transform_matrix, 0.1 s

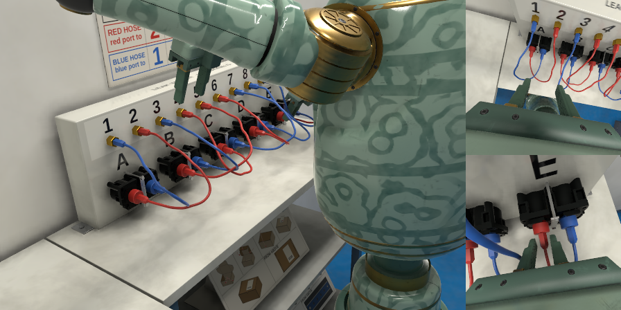R 502 -428 84, 50 -1 -87, 0 -100 1, 27. L 392 148 322, 38 0 -93, -1 -100 0, 50. Base. Camera -207 780 554, 57 -72 -40, -80 -60 -6
right matrix: 0.866 -0.005 0.501 0.502 0.000 -1.000 -0.010 -0.428 0.501 0.009 -0.865 0.084; gripper: 0.027
left matrix: 0.926 -0.009 0.376 0.392 -0.008 -1.000 -0.004 0.148 0.376 0.001 -0.926 0.322; gripper: 0.050
base: 0.000 0.000 0.000

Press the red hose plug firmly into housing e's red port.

right matrix: 0.866 -0.005 0.501 0.496 0.001 -1.000 -0.011 -0.428 0.501 0.010 -0.865 0.095
left matrix: 0.926 -0.009 0.377 0.392 -0.008 -1.000 -0.004 0.148 0.377 0.001 -0.926 0.322
